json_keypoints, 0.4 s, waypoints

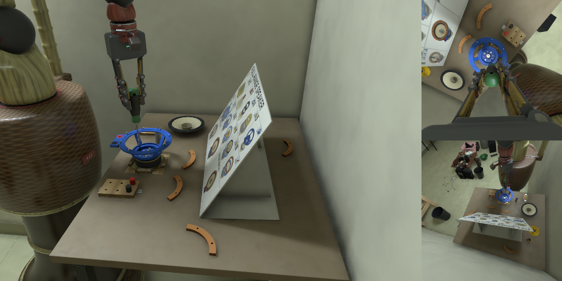R 377 27 213, -1 1 -100, -65 -76 0, 31. Camera 828 -681 539, -26 83 -49, 95 30 -1
{"arm": {"points": [378.2, 25.8, 332.8, 393.7, 46.5, 212.9, 360.9, 7.7, 212.7]}}

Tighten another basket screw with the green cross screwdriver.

{"arm": {"points": [377.9, 26.7, 330.4, 398.1, 24.2, 210.3, 356.9, 30.5, 210.5]}}
